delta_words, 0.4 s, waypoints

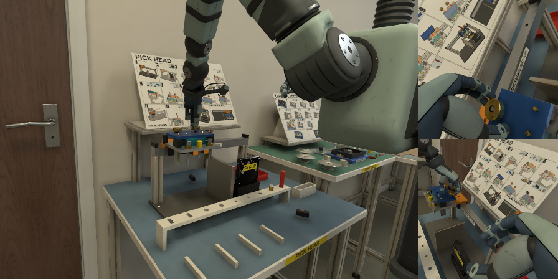R 309 3 898, -23 82 -53, -91 1 41, 35, tips 12 15 104, 20 63 105, 5 64 105, -9 34 55. L -40 126 770, 1 100 -1, 15 -2 -99, 35, tips 12 -16 104, 20 -63 105, 6 -64 105, -9 -34 55. Base. Camera 401, 1 21 98, 100 -5 0

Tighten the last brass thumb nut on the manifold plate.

R right 1 away 1 open 1t500500500i500500500m500500500r500500499 L up 2 away 2 ccw 47 tipleft 1 open 1t500501500i500500500m500500500r500500499 B500500500
